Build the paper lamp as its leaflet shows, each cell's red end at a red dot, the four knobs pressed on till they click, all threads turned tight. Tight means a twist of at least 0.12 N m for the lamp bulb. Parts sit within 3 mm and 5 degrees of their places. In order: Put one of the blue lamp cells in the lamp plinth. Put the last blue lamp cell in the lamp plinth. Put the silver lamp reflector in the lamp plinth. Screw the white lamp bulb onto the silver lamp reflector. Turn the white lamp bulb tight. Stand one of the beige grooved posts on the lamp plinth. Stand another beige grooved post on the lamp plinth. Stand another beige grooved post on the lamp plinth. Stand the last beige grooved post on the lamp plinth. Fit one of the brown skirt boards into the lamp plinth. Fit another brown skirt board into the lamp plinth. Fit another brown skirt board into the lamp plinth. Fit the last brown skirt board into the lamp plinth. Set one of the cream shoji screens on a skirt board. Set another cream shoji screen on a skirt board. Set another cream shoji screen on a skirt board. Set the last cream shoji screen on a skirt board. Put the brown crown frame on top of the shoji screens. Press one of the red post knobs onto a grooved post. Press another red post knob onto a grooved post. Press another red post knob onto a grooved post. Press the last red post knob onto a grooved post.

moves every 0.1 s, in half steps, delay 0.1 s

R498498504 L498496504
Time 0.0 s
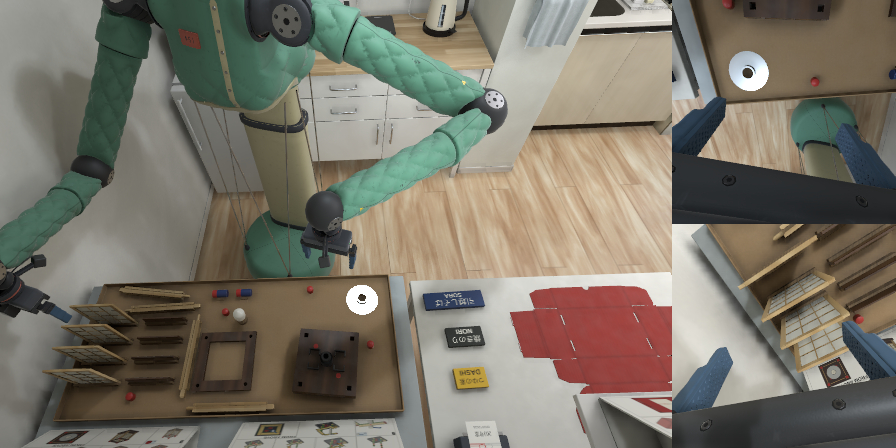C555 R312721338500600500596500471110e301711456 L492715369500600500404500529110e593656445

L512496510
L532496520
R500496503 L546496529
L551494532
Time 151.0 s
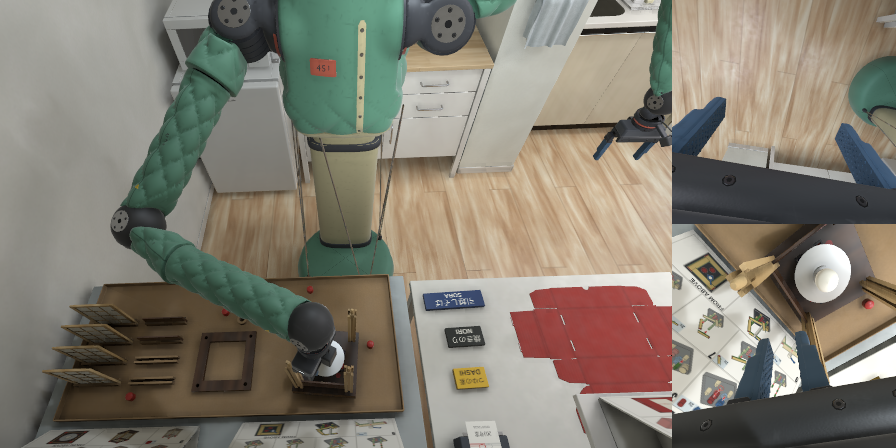C555 R483717304499600492556507583023e377676377 L714712452500600500400500502110e676547505

R425468522503566494500
R403502527502566496500
R390530531502564496500
R385544532503560497500
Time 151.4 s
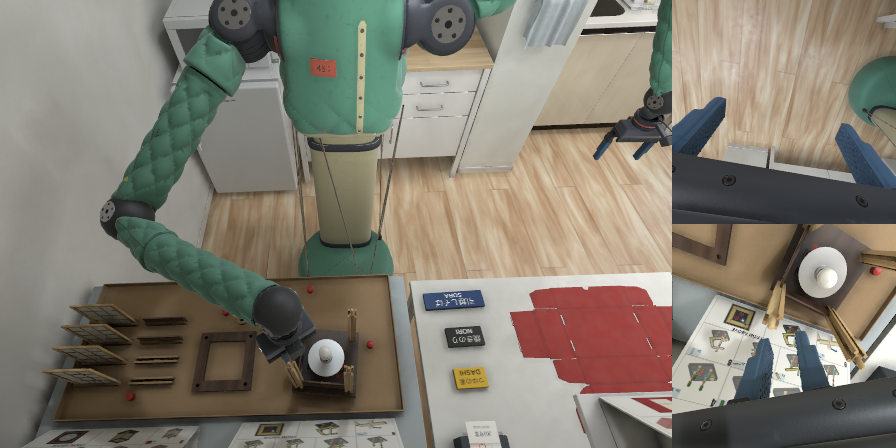C555 R466713309499600494589503545023e363680389 L713712452500600500400500502110e676547505

R387548533503558497500e436514572
R384552533501560499500e435510577
R385552532500558497500e439508578
R385552532500556497500
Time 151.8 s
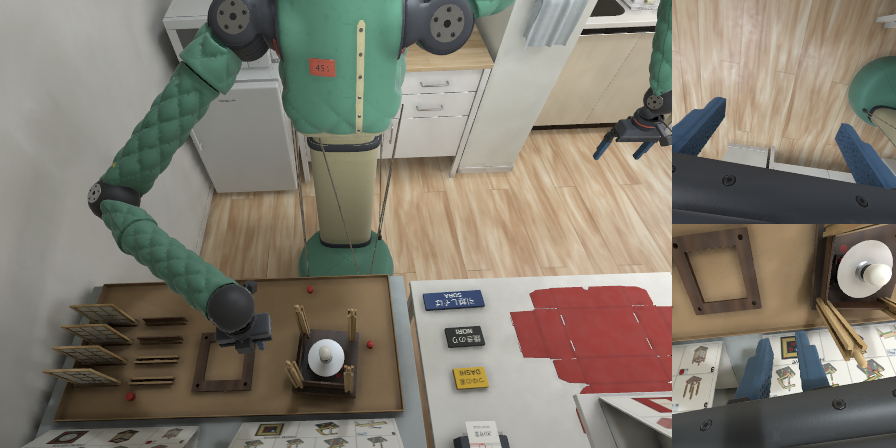C555 R441724316499600496600501502023e348682407 L713712452500600500400500502110e677548505

R387550533501556499500
R388550532501556499500
R385550532500558497500
R387548531500556497500
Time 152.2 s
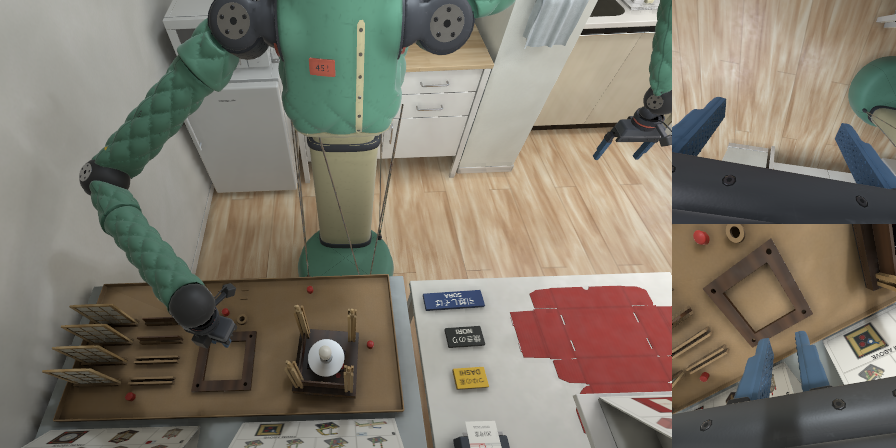C555 R414737324500600497589499455023e336682425 L713712452500600500400500502110e677548505

R385550532501556499500e459484565
R388552532501556499500e463482561
R388550532501556499500e469484558
R385550532501558499500e471482557
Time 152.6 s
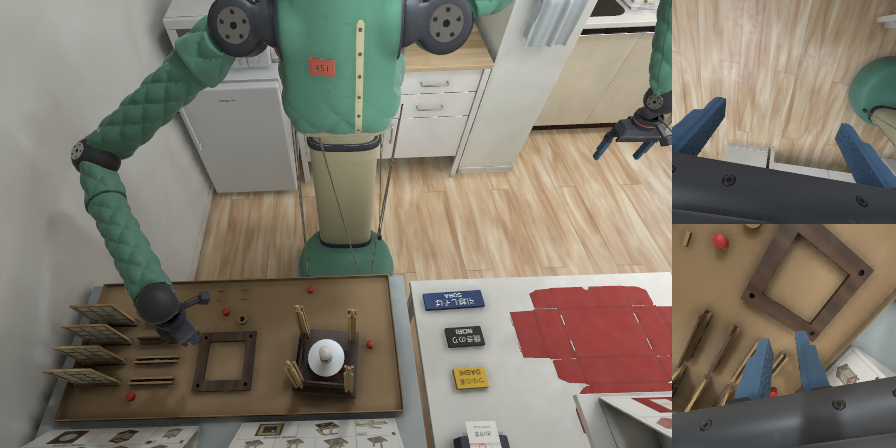C555 R390748331500600498562499422023e328677440 L713712452500600500400500502110e677548505

R385552532501558499500
R388554532500558500500
R397554530500556500500
R410556526501552499500
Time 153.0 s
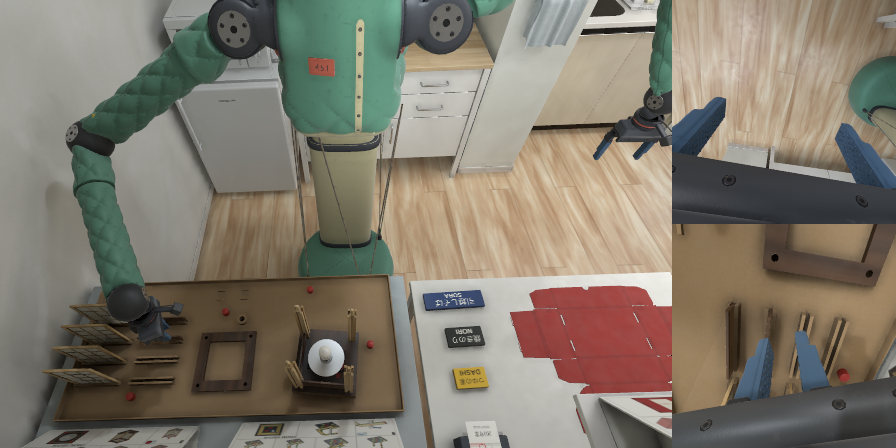C555 R368758337500600499528499404023e323674452 L713712452500600500400500502110e677548505

R437552517500540500500
R468544510501524501500
R488532505501512501500
R499514501
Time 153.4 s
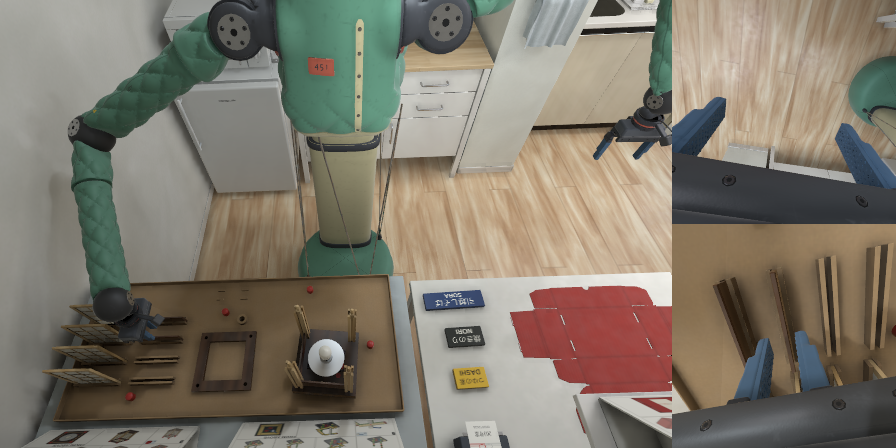C555 R357770340500600501502501400023e323676455 L713712452500600500400500502110e677548505

hold
hold
hold
hold
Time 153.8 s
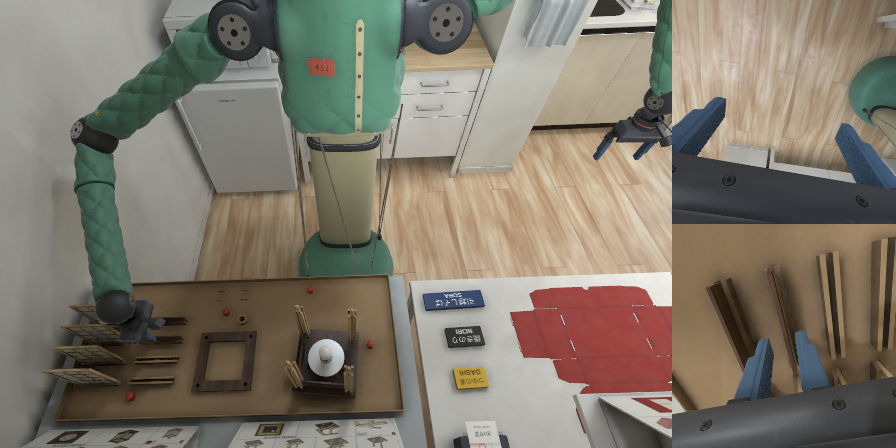C555 R357771340500600500502500400023e323677455 L713712452500600500400500502110e677548505

R500514500499500499500
R501528499
R500536500
R499534501
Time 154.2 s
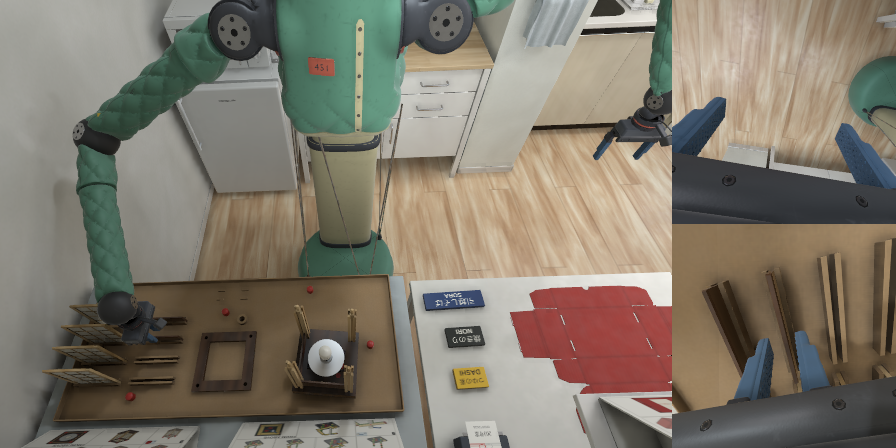C555 R358776339500600500502500400023e325680454 L713712452500600500400500502110e677548505

R499520501
R499506501
hold
R498498504500500500476
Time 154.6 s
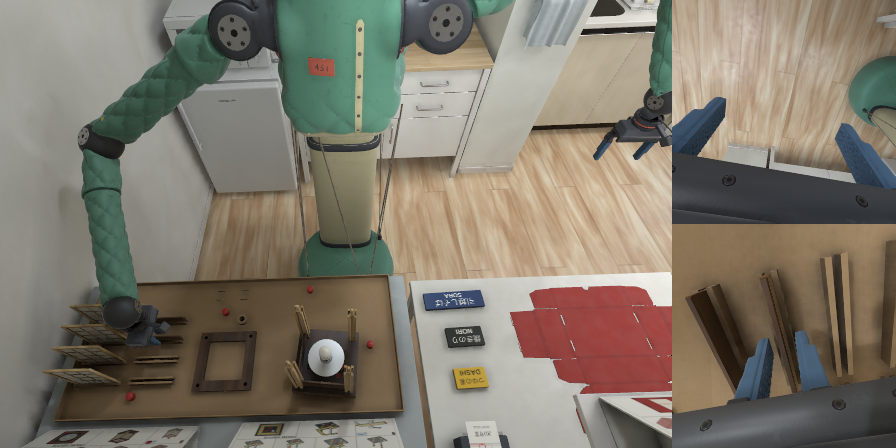C555 R358779339500600500502500400023e326681454 L713712452500600500400500502110e677548505

hold
hold
hold
hold
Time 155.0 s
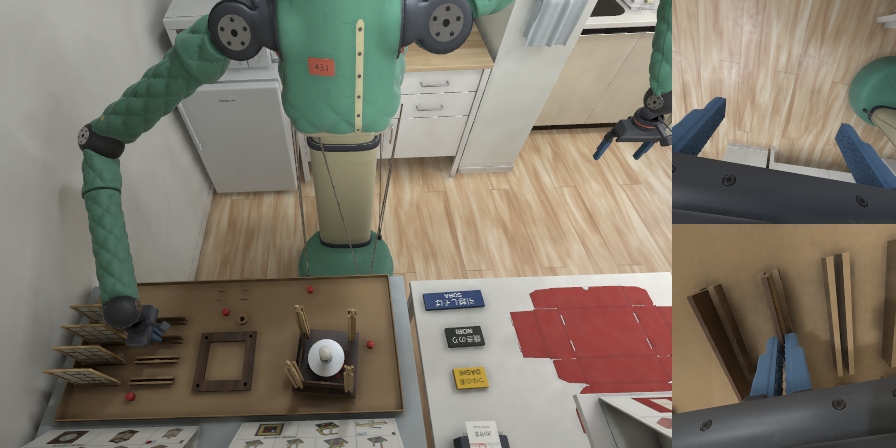C555 R358779339500600500502500400005e326681454 L713712452500600500400500502110e677548505

hold
R499476501e493486495
R499452501499498501500
R499434501500492500500
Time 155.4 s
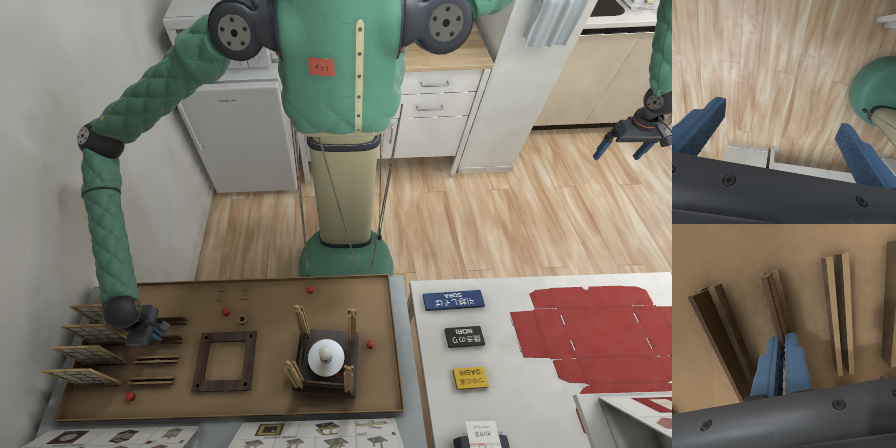C555 R357775339500600500502500400005e324678454 L713712452500600500400500502110e677548505

R503426503499480499500
R515412502499460499500
R531406501501444499500
R554412502501434499500
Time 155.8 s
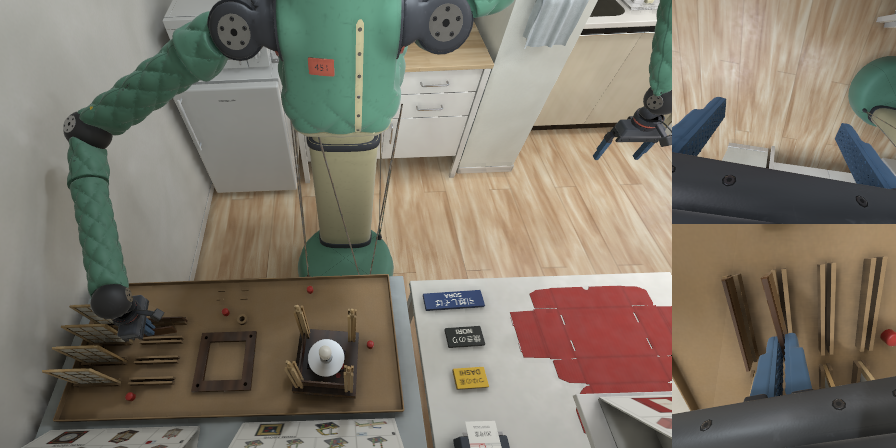C555 R361756339500600499529499404004e320669455 L713712452500600500400500502110e677548505

R572418502499430499500
R590434504500430497500
R602444501501432499500
R610452502500434500500
